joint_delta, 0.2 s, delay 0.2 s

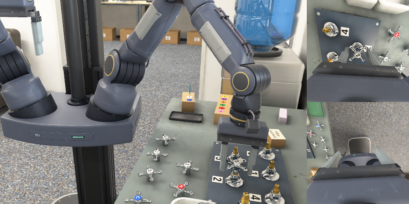R joints -30 25 22 75 -22 97 52, 377 6 347, 0 0 -100, 0 -100 0, 110. L joints 35 25 -13 90 -4 51 -51, 382 532 63, 7 -5 -100, -10 -99 5, 54. Torso joints 469. Camera 1037 386 495, -92 -8 -37, -9 100 0

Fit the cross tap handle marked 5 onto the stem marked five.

L457439500523467545521500
